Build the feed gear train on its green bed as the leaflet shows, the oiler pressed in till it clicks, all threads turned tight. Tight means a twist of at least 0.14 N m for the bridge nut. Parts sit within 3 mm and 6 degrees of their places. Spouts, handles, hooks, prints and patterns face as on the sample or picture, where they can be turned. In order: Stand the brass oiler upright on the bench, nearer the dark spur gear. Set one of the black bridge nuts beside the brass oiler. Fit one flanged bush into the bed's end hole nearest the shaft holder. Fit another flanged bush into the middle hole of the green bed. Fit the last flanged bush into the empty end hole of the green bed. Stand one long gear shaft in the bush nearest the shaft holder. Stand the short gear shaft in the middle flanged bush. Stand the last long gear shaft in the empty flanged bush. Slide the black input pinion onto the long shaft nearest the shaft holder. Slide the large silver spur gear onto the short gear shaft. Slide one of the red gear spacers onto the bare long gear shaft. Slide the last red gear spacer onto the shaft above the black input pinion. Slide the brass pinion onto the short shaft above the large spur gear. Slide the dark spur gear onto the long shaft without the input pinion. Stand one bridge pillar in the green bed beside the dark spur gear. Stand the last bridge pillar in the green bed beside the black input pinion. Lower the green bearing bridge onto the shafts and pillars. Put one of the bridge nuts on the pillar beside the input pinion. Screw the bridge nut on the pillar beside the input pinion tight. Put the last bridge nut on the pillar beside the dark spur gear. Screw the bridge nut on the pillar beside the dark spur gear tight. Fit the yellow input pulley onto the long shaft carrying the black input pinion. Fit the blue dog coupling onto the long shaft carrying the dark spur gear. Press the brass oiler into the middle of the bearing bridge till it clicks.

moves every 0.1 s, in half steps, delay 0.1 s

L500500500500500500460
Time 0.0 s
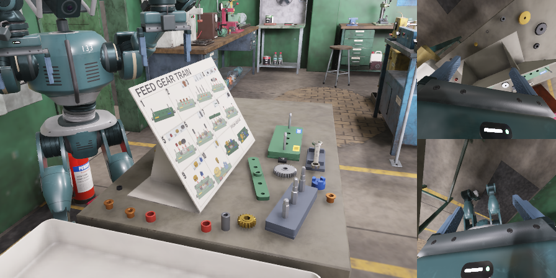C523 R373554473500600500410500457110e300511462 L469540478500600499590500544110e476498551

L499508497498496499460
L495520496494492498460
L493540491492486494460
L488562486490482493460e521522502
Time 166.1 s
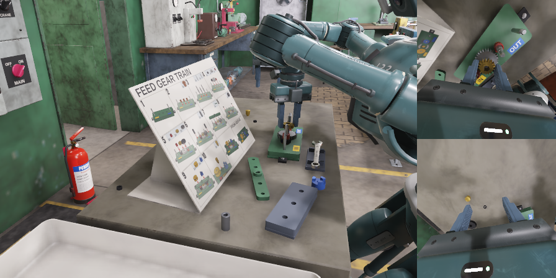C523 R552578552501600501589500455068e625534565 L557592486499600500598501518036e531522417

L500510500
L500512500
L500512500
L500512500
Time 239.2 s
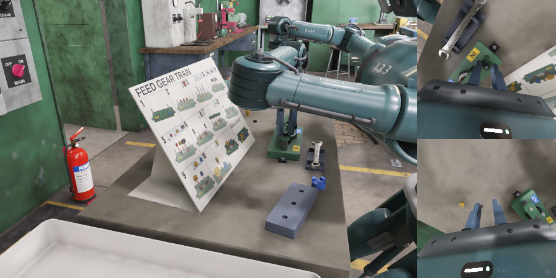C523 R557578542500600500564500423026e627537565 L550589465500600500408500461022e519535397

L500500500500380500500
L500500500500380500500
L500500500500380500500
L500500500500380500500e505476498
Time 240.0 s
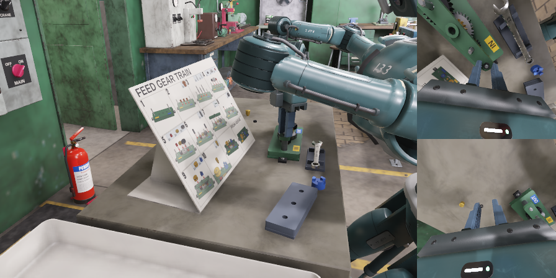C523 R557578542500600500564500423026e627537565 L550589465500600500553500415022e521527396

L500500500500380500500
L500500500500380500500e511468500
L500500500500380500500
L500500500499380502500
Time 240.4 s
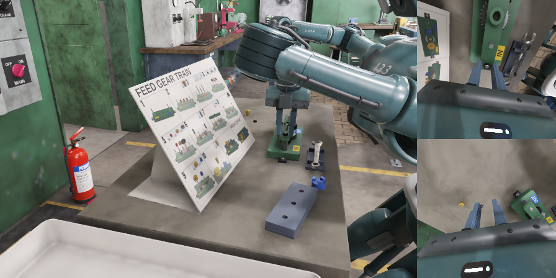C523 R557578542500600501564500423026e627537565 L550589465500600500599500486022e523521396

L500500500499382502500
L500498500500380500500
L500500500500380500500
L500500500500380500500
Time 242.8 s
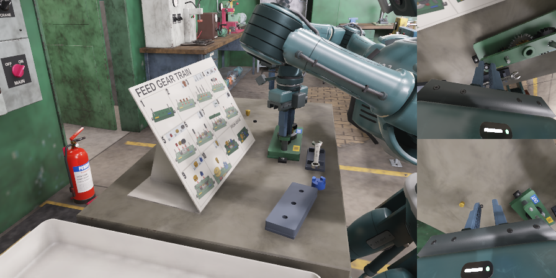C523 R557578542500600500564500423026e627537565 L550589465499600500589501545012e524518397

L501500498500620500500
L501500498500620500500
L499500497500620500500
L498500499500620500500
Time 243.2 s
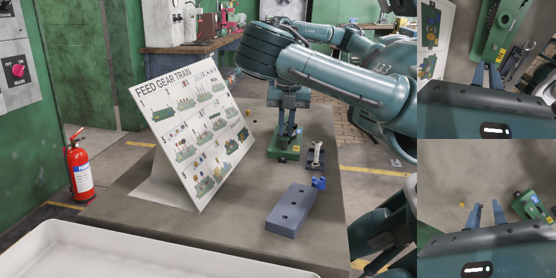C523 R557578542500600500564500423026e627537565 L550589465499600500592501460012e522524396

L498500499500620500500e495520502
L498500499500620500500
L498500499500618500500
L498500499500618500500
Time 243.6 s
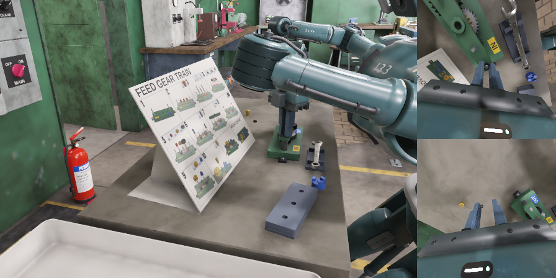C523 R557578542500600500564500423026e627537565 L550589465500600500529501404012e520529396

L498500499500620500500
L498500499500620500500
L498500499500620500500e498512504
L498500499499620502500
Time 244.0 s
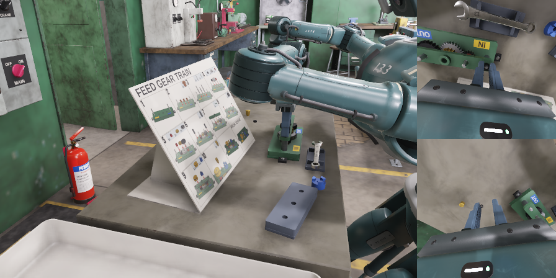C523 R557578542500600500564500423026e627537565 L550589465500600500446500416012e519533396

L498500499499620502500
L498500499499620502500
L500500500499612502500
L500500500499572502500
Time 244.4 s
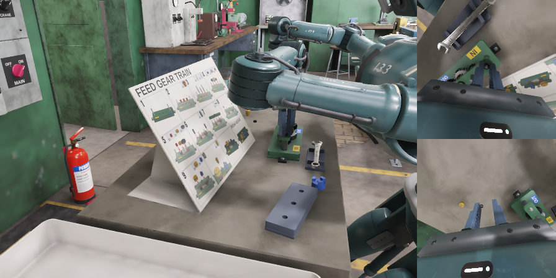C523 R557578542500600500564500423026e627537565 L550589465500600500401500485012e519537397

L500500500499528502500
hold
hold
L500500500500496500510
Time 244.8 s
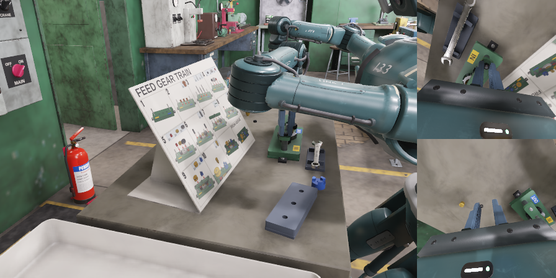C523 R557578542500600500564500423026e627537565 L550589465499600500400499497012e519537397

L500500500500484500500
L500500500500446500500
L500500500500406500500
L500500500500386500500e503478497
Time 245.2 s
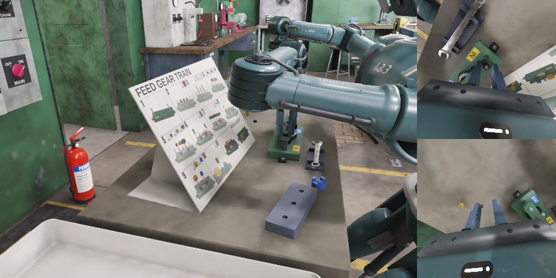C523 R557578542500600500564500423026e627537565 L550589465500600500408500461022e519536397

L500500500500380500500
L500500500500380500500
L500500500500380500500
L500500500500380500500
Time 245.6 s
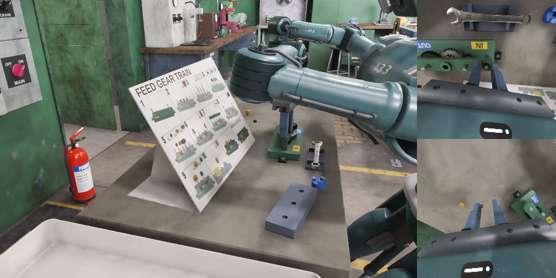C523 R557578542500600500564500423026e627537565 L550589465500600500470500405022e519532396

L500500500500380500500
L500500500500382500500e506476501
L500500500500380500500
L500500500500380500500
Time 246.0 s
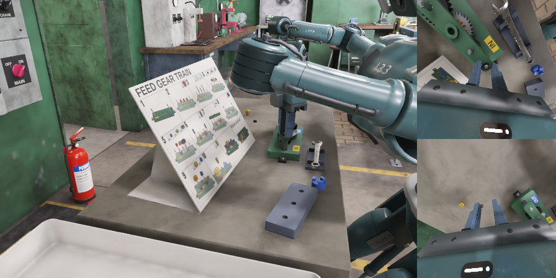C523 R557578542500600501564500423026e627537565 L550589465500600500553500415022e521528396

L500500500500380500500
L500500500500382500500e509472499
L500498500500382500500
L500500500500380500500
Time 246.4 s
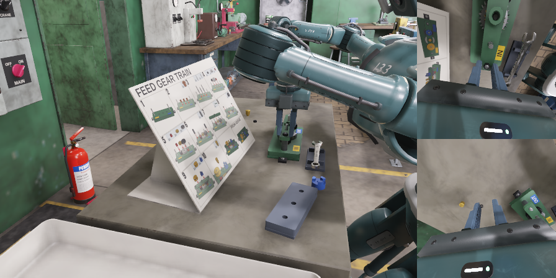C523 R557578542500600500564500423026e627537565 L550589465500600500599500485022e522522396

L500500500500380500500
L500500500500380500500
L500500500500380500500e516466503
L500500500500380500500
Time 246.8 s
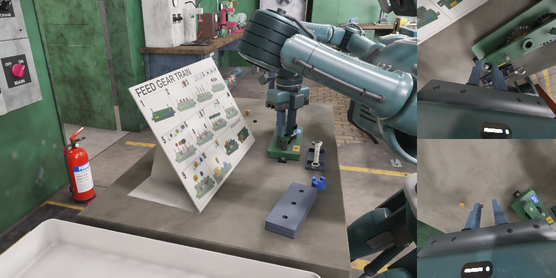C523 R557578542500600500564500423026e627537565 L550589465500600500575500566022e525517397

L500500500500380500500
L500500500500382500500
L500500500499382502500
L500500500500380500500
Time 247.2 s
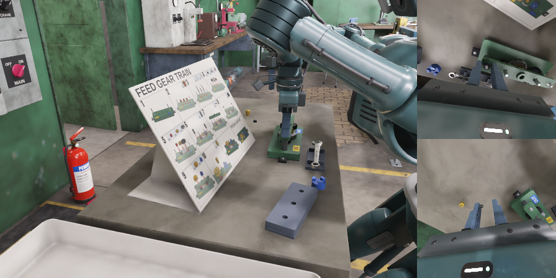C523 R557578542500600500564500423026e627537565 L550589465499600500499500600022e529510398

L500500500500388500500e527462507
L498500499500428500500
L500498500500472500500
hold
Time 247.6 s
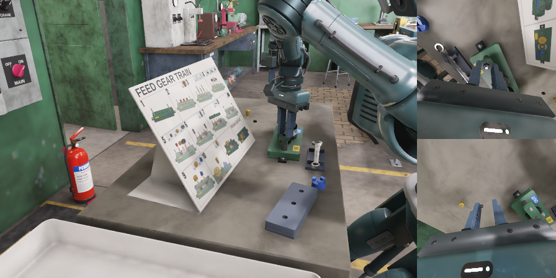C523 R557578542500600500564500423026e627537565 L550589465499600500447499585022e533504398

hold
L500500500500506500478
L500500500500516500500
L500500500500554500500
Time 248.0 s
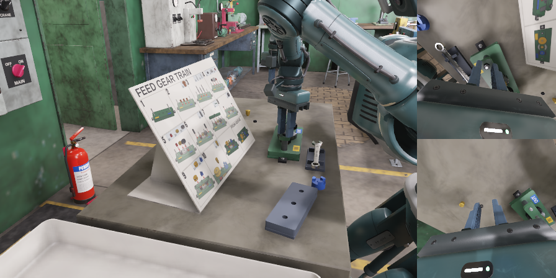C523 R557578542500600500564500423026e627537565 L550589465499600501452499587014e532505398

L500500500500594500500
L500500500500614500500
L500500500500618500500
L501500498498620499500
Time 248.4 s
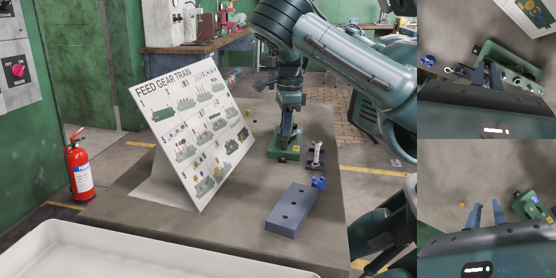C523 R557578542500600500564500423026e627537565 L550589465499600501524500597012e527512397

L501500498498620499500
L501500498500620500500
L501500498500620500500e487526499
L501500498500620500500
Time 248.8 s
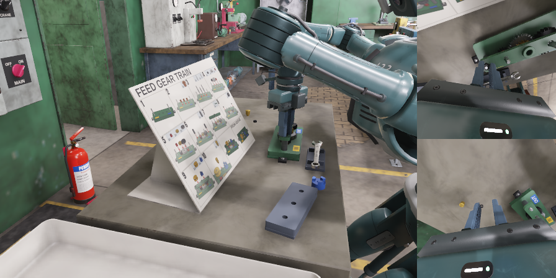C523 R557578542500600500564500423026e627537565 L550589465500600501590500544012e524519396

L501500498500620500500
L499500497500620500500
L499500497500620500500
L499500497499620502500
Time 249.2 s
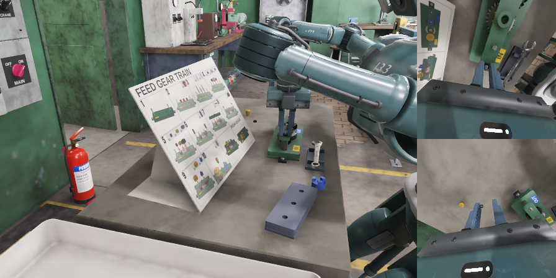C523 R557578542500600500564500423026e627537565 L550589465500600500592500460012e521525396

L499500497499616502500
L500500500500486500500
hold
hold
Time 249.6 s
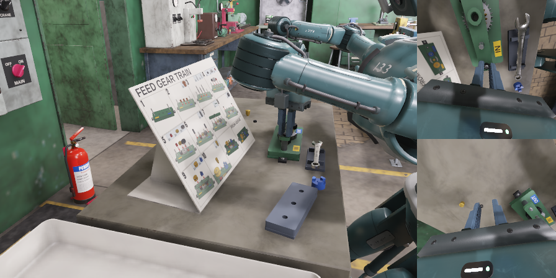C523 R557578542500600500564500423026e627537565 L550589465500600500582500443012e521527396

hold
hold
L500500500500512500500
L500498500500522500500
L500498500500522500500
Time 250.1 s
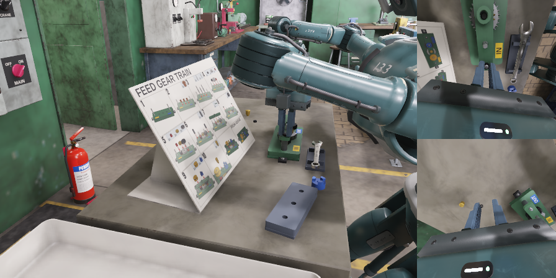C523 R557578542500600500564500423026e627537565 L550589465500600500583501444012e521527396

hold
hold
hold
hold
hold
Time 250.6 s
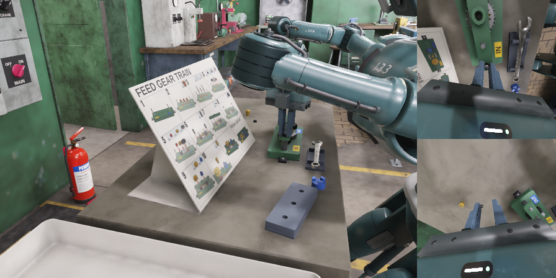C523 R557578542500600500564500423026e627537565 L550589465500600500579501439012e521527396

L500496500
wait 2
R492510499500484500497 L500496500500506500510
R480520496500468500500 L500494500
R465538491500454500500 L499486497
R450554490500446500500 L495478491
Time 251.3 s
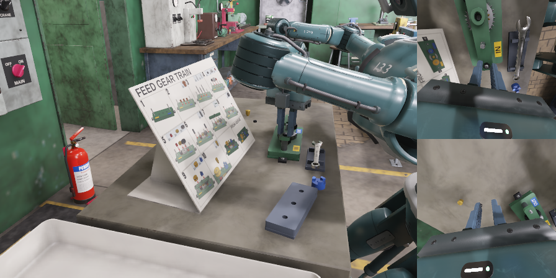C523 R555580542500600500572500431023e626537565 L550589465500600501578501438022e521527396

R440568488500440500500 L483472469
R440570488500436500500 L471472444
R453562489500440500500 L459476422
R468548493500448500500e467504495 L453482411e498496397
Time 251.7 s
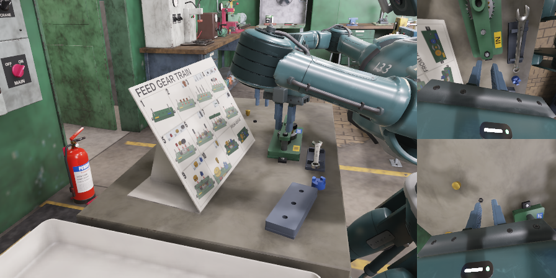C523 R543595540501600500596499472023e612538564 L546583457500600501578501437022e519525384

R484534497501462503500e482500497 L451486405e505500391
R492520499501476503500 L451486405e511506392
R498510499500488500500 L449486405e517514394
R500506500 L449486405e524514397
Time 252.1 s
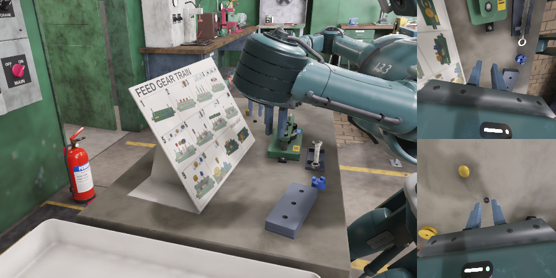C523 R539601539500600501600500497023e609539563 L536580437500600501578501437022e521526360

L449488405e531516400
L449488405e537518407
L449488405e541520413
L449486405
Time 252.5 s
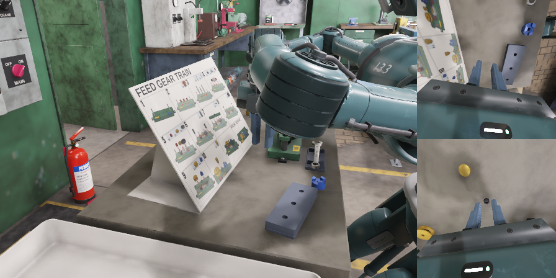C523 R539602539501600501600499497023e609539563 L525577417500600501578501437022e529530340

L449488405
L450492407498498499500
L457498417
L464504431
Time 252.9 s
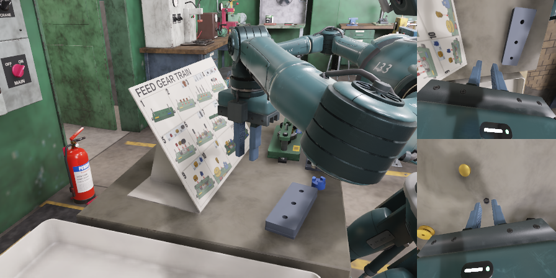C523 R539602539501600501600499497023e609539563 L514575397500600501578500438022e538535326

L478510456
L487514479
L496510494
L498504499
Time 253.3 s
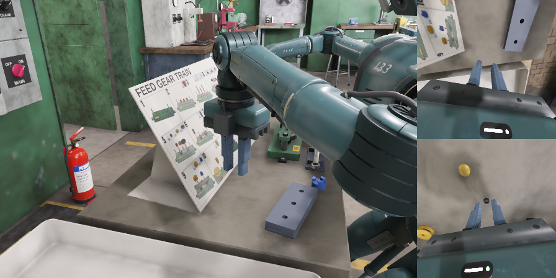C523 R539602539501600501600499497023e609539563 L510577389500600500578500438022e541538322

hold
hold
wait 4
R500508500 L500502500
R500518500
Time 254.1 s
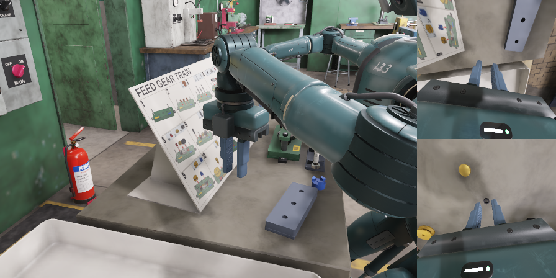C523 R539602539500600501600500497023e609539563 L510577389500600500578500438022e541538322

R500522500500498500500
R500518500
R500512500
R500508500
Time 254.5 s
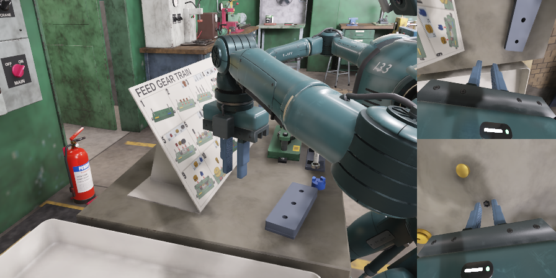C523 R539606539501600501600499498023e609540563 L510577389500600500578500438022e541538322

hold
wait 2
R500500500500500500477
hold
hold
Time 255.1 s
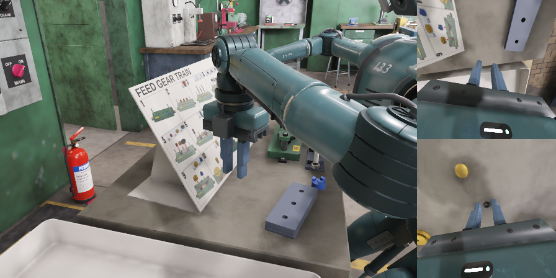C523 R539607539501600501600500498018e609540563 L510577389500600500578500438022e541538322

hold
hold
hold
R502494501500496500500
R503484499500488500500
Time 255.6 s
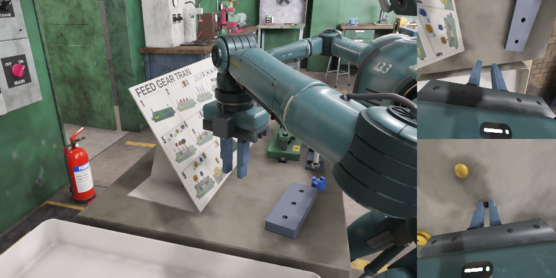C523 R539607539501600501600499499011e609540563 L510577389500600500578500438022e541538322

R507474490499474502500
R516466478500458500500
R527462466500444500500
R537460455500434500500
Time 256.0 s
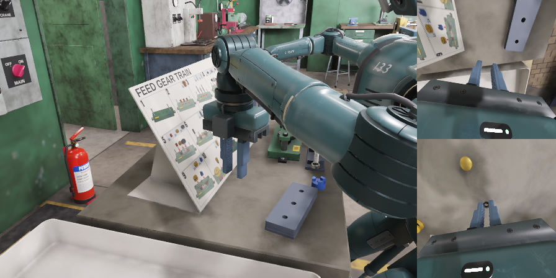C523 R542601536500600501598500522011e611539564 L510577389500600500578500438022e541538322

R542460446500426500500
R544460443501420498500
R545462441501416498500e505482498
R545462441500416500500
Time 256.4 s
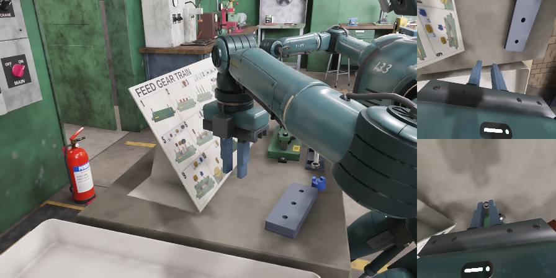C523 R550592524500600501572499570011e614537564 L510577389500600500578500438022e541538322

R546464443498418499500
R545470445499422497500
R538478451501428498500
R531488459500434500500
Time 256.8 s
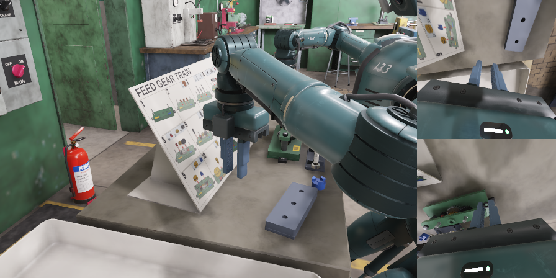C523 R559586514500600500527500596011e614535564 L510577389500600500578500438022e541538322

R521498472498448499500e496494498
R511508485498464499500e498498499
R505512493500478500500e498500499
R501510498500490500500
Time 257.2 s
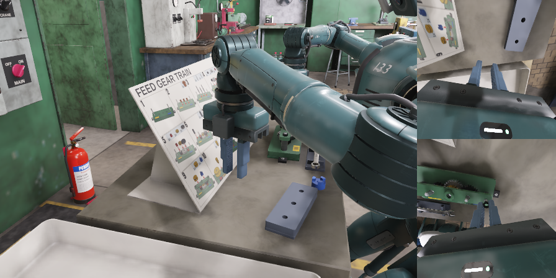C523 R563585507500600500489500599011e613534563 L510577389500600500578500438022e541538322

R500506500
hold
hold
hold
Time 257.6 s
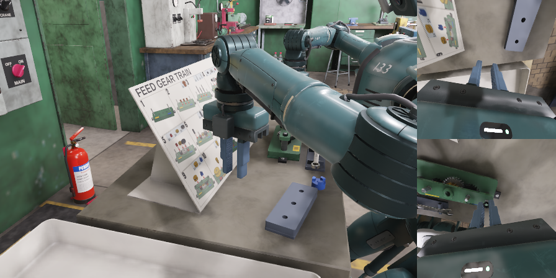C523 R563586507500600500484500599011e613534563 L510577389500600500578500438022e541538322

R500502500
R502504501
R502508501
R500510500
R500512500
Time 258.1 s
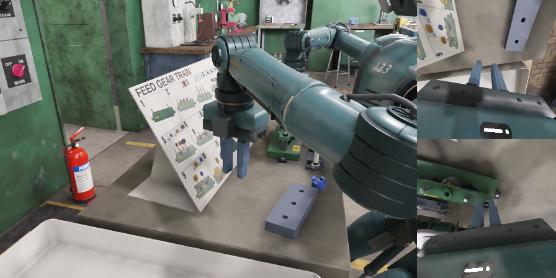C523 R564588507500600500484500599011e613535563 L510577389500600500578500438022e541538322

R500512500
R500512500
R500500500
hold
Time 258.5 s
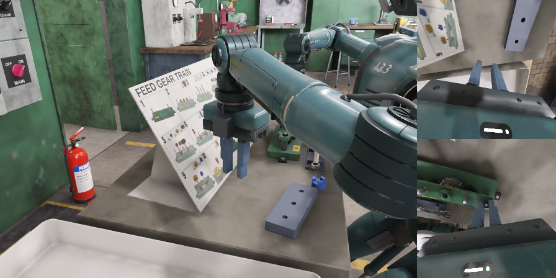C523 R563589507500600500484500599011e613535564 L510577389500600500578500438022e541538322

hold
hold
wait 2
R500500500500548500500
R500500500500596500500
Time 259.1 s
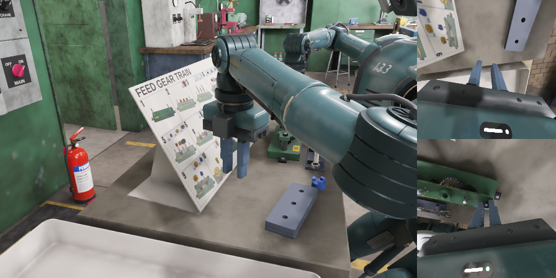C523 R563589507500600500497500600011e613535564 L510577389500600500578500438022e541538322

R500500500500616500500e501492498
R500500500500618500500
R500500500500620500500
R500500500500620500500e501490498
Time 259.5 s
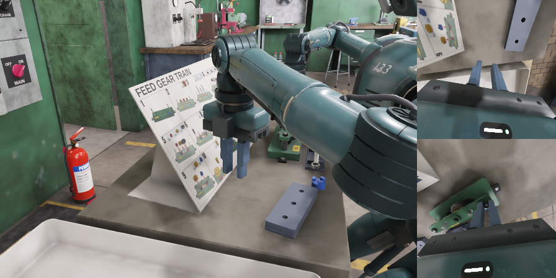C523 R563589507500600501573500568011e613534563 L510577389500600500578500438022e541538322

R500500500500618500500
R500500500500618500500
R500502500500620500500
R499502502500620500500e501492498
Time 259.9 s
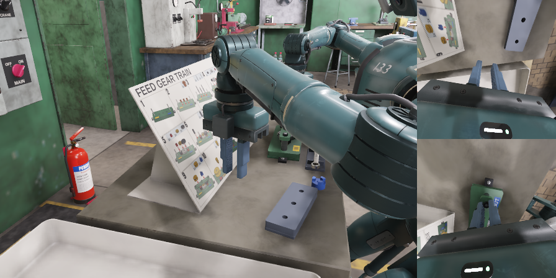C523 R563589507500600501599500489011e613533563 L510577389500600500578500438022e541538322

R499502502500620500500
R499502502500618500500
R501502503499618502500
R501502503499620502500e505492498
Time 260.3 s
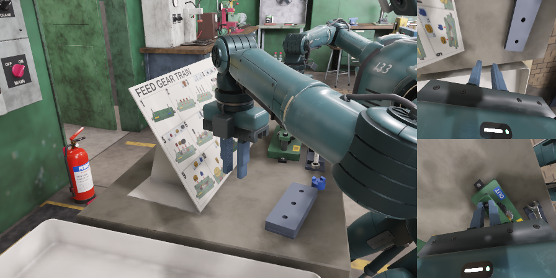C523 R563589507500600501557501418011e613532563 L510577389500600500578500438022e541538322

R501502503500620500500
R501502503500620500500
R502502501500618500500e503492499
R502502501500618500500
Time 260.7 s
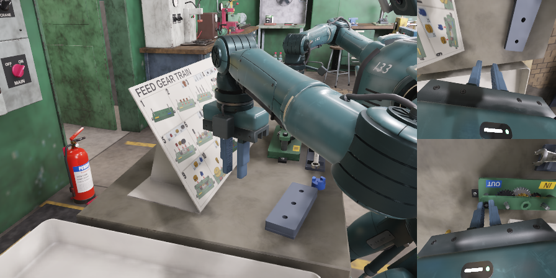C523 R563589507500600501474501403011e613530563 L510577389500600500578500438022e541538322

R502502501500620500500
R502502501500620500500e503492499
R502502501500618500500
R502502501500618500500
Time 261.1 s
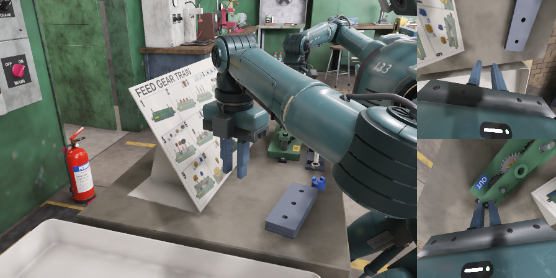C523 R563589507500600501410500457011e614528562 L510577389500600500578500438022e541538322

R502502501500620500500e503492497
R502502501500612500500
R502502501500572500500
hold
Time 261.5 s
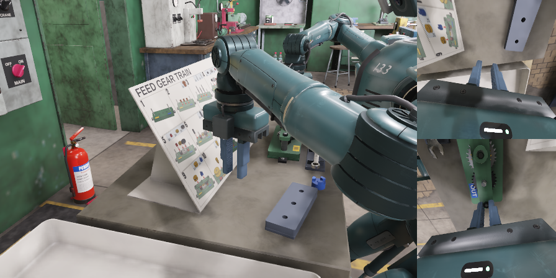C523 R563589507500600501404500528011e614527562 L510577389500600500578500438022e541538322

R502502501500504500500
hold
R502502501500498500510
R502502501500496500500
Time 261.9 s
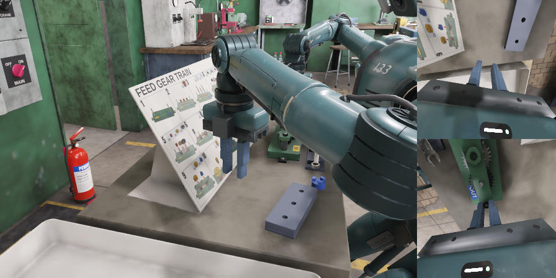C523 R563589507500600501405500530017e614527562 L510577389500600500578500438022e541538322

R500502500500484500500
R498500499500446500500
R498500499500406500500e499502502
R500500500500384500500
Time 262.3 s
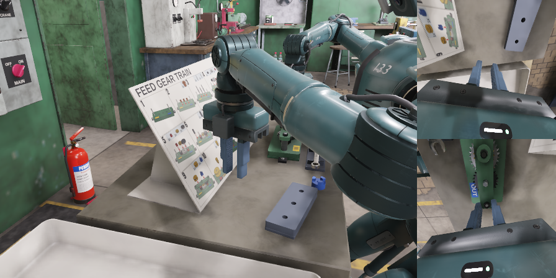C523 R563590507500600501400500494021e614528562 L510577389500600500578500438022e541538322

R500498500500380500500
R500498500500380500500e499506502
R498500499499382502500
R500500500499380502500
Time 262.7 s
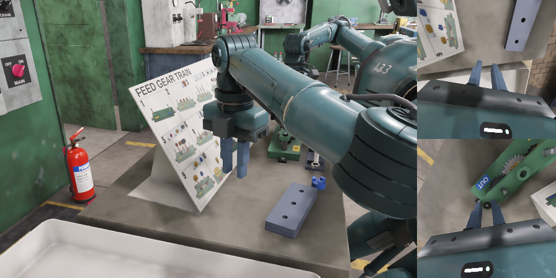C523 R563589507500600501440500420021e614529562 L510577389500600500578500438022e541538322

R500500500500380500500e499506502
R500500500502380501500
R500500500502380501500
R500500500500380500500e498506499
